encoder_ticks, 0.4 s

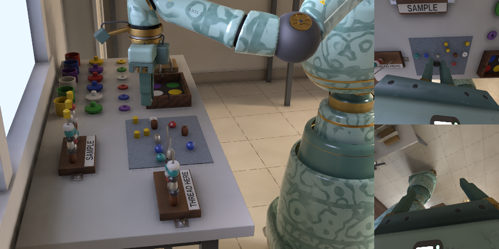R joints 2 120 20 136 -88 90 -157, 334 -307 277, 0 0 -100, 0 -100 0, 110. L joints 63 43 -39 79 108 -133 61, 562 371 112, 1 -1 -100, -14 -99 0, 17. Torso joints 282. Camera 501 1329 520, -2 -90 -44, -100 2 -1
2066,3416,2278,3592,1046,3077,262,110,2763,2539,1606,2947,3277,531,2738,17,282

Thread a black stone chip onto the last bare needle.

2066,3417,2279,3592,1046,3077,263,110,2777,2663,1627,2920,3342,525,2751,0,282
